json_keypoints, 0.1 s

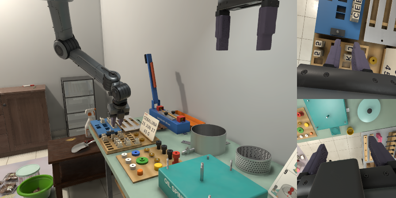R 339 -412 460, 0 0 -100, 0 -100 0, 94. L 262 267 88, 0 50 -87, 100 0 0, 27. Base. Camera -26 -740 455, 41 88 -23, 90 -43 -2
{"right": {"points": [339.4, -412.3, 579.6, 339.4, -355.4, 459.6, 339.4, -469.4, 459.7]}, "left": {"points": [261.7, 206.5, 192.2, 285.4, 266.6, 88.3, 238.5, 266.7, 88.3]}, "base": [0.0, 0.0, 0.000]}

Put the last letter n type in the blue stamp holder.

{"right": {"points": [339.4, -412.5, 579.8, 339.4, -355.5, 459.8, 339.5, -469.5, 459.7]}, "left": {"points": [268.2, 159.0, 192.3, 291.9, 218.9, 88.3, 244.9, 219.1, 88.4]}, "base": [-0.1, 0.2, 0.000]}
